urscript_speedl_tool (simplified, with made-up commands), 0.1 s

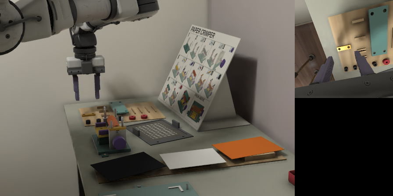R -199 398 1471, -1 100 -1, 97 1 23, 51. Base. Camera 1191, -1 27 96, 100 3 0

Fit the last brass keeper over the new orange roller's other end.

speedl(in_tool([-0.004, -0.001, 0.053, 0.00, 0.00, 0.00]), a=5)
rq_move(137)
set_base([0.000, 0.000, 0.00])
